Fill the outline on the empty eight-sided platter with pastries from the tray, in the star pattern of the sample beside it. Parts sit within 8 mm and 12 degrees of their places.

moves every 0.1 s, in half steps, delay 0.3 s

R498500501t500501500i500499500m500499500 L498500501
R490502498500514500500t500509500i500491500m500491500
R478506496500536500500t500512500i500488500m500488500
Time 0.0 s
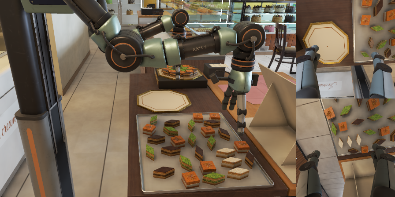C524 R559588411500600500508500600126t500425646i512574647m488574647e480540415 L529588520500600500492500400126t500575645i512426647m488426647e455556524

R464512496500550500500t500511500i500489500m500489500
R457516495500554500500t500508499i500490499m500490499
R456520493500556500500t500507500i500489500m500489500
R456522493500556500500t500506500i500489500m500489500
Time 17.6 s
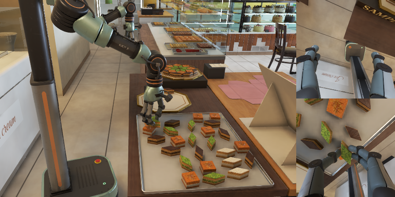C524 R502619466500600500439500420019t500481645i512515645m488521647e434521457 L468588661500600500534500406126t500575645i512426647m488426647e398556635

R511500629503412501500i500500501m500495499
R512500631503410501500
R510500631500410500500m500496499
R511500629499412498500i500501500m500497499
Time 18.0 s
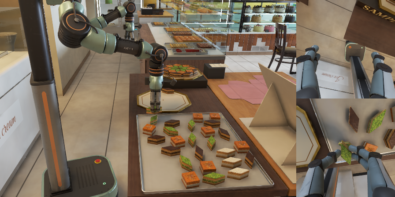C524 R505618493500600500500500400020t500481645i512515645m488521647e432537470 L468588661500600500534500406126t500575645i512426647m488426647e398556635

R511502629500412500500t500501500
R510504631500410500500m500498499
R511504629500410500500
R511504624500410500500i500501500
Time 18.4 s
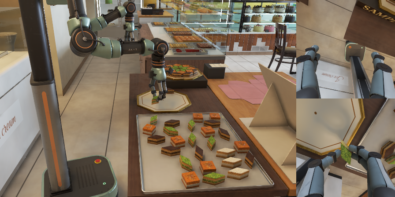C524 R508618521500600500561500421021t500480645i512516646m488521647e433552495 L468588662500600500534500406126t500575645i512426647m488426647e398556635

R508506614502410499500
R507508595502416499500
R504504552500448500500t500502499m500497499
R500500518500478500500t500503499i500499500
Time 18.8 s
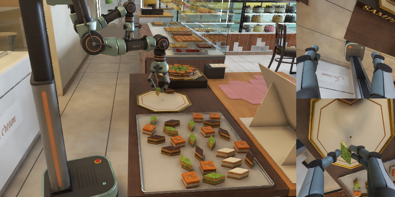C524 R511619548499600500597501475022t500480646i512517646m488521646e437556522 L468588662500600500534500406126t500575645i512426647m488426647e398556635

hold
Rt500503499m500496499
Ri500499500
hold
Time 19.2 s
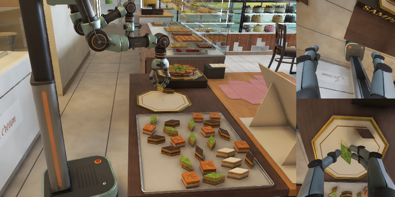C524 R513620562499600500599501516022t500480646i512517646m488521646e439555534 L468588662500600500534500406126t500575645i512426647m488426647e398556635

hold
R498502496
hold
hold
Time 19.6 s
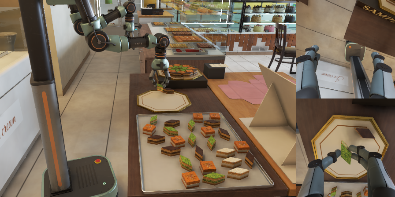C524 R513620562499600500599501516021t500480645i512516646m488521646e439555534 L468588662500600500534500406126t500575645i512426647m488426647e398556635

Ri500501500
Rm500497499
R497510499499498498500t500502499
R496532500499496498500
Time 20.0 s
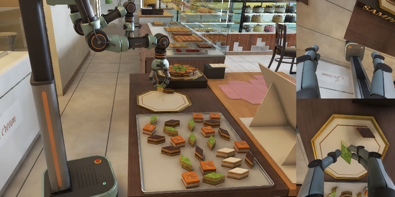C524 R513621561499600500599501516021t500480645i512516646m488521646e439555533 L468588662500600500534500406126t500575645i512426647m488426647e398556635

R496542500i500499500m500496499
R498536496502498499500t500503499m500495499
R499526494t500505499i500498500
R499518494m500495499
